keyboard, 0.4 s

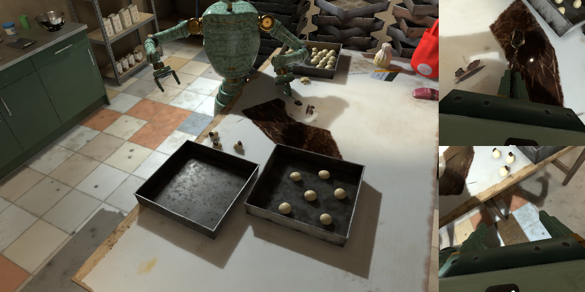R -367 1019 1758, 47 69 -55, -76 0 -65, 110. L 350 1073 1679, 25 69 -68, -94 0 -35, 9. Base. Camera 1211, -4 66 75, 100 6 0

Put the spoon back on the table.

L> x9 B -4 17 -0.5
